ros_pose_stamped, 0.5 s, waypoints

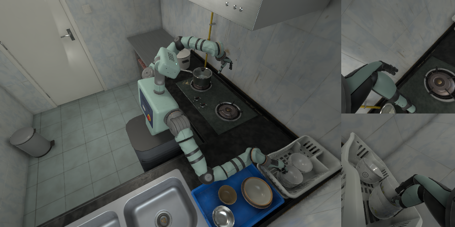R 491 -661 121, 35 -42 -84, 58 -61 55, 0, tips 12 35 104, 18 46 105, 1 45 105. L 530 -25 402, 0 0 -100, -100 0 0, 81, tips 13 10 103, 18 -89 104, 3 -90 105. Base. Camera -180 -696 1061, 25 59 -77, 89 -44 -5
right_pose: {position: {x: 0.4906, y: -0.6615, z: 0.1210}, orientation: {x: 0.892, y: 0.352, z: 0.088, w: 0.271}}
right_gripper: {position: 0.0000}
right_thumb: {thumb_x: 0.0122, thumb_y: 0.0352, thumb_z: 0.1038}
right_index: {index_x: 0.0178, index_y: 0.0455, index_z: 0.1052}
right_middle: {middle_x: 0.0011, middle_y: 0.0453, middle_z: 0.1049}
left_pose: {position: {x: 0.5302, y: -0.0250, z: 0.4022}, orientation: {x: -0.707, y: 0.707, z: -0.001, w: 0.002}}
left_gripper: {position: 0.0806}
left_thumb: {thumb_x: 0.0127, thumb_y: 0.0103, thumb_z: 0.1033}
left_index: {index_x: 0.0178, index_y: -0.0890, index_z: 0.1043}
left_middle: {middle_x: 0.0035, middle_y: -0.0895, middle_z: 0.1053}
base: {forward: 0.0000, left: 0.0000, turn_left: 0.000}

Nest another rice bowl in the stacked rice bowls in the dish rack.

right_pose: {position: {x: 0.4902, y: -0.6610, z: 0.1158}, orientation: {x: 0.891, y: 0.352, z: 0.089, w: 0.273}}
right_thumb: {thumb_x: 0.0137, thumb_y: 0.0518, thumb_z: 0.0963}
right_index: {index_x: 0.0166, index_y: 0.0326, index_z: 0.0991}
right_middle: {middle_x: 0.0035, middle_y: 0.0379, middle_z: 0.1004}
left_pose: {position: {x: 0.5300, y: -0.0248, z: 0.4024}, orientation: {x: -0.707, y: 0.707, z: 0.000, w: 0.002}}
